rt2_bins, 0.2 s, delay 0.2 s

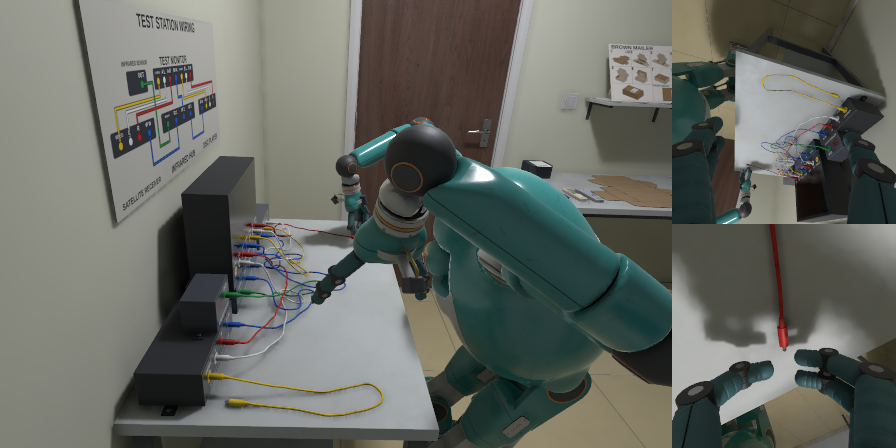R 315 -424 37, -24 -4 -97, -41 -90 14, 19, tips 0 -19 130, 12 18 130, -12 18 130. L 350 386 298, 12 -41 -90, 96 26 1, 126, tips 0 75 145, 12 -74 147, -12 -74 147. Base. Camera 407 902 613, -1 -92 -38, -100 -1 4

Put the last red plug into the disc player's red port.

0 135 123 114 131 131 131 216 128 128 128 128 128 128 128 128 128 128 128 128 128 128 128 0 128 128 128 128 128 128 128 128 128 128 128 128
